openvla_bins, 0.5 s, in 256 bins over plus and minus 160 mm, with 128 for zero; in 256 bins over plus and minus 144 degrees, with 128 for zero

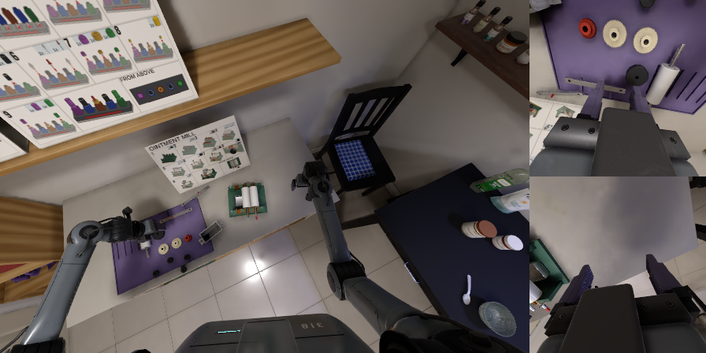R 189 51 863, 0 36 93, 100 -6 2, 94. L -483 240 792, 2 28 96, -91 39 -9, 46. Base. Camera 940, 0 -36 -93

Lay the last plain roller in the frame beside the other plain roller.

128 128 128 128 128 128 255 53 152 133 124 127 128 125 128 128 128
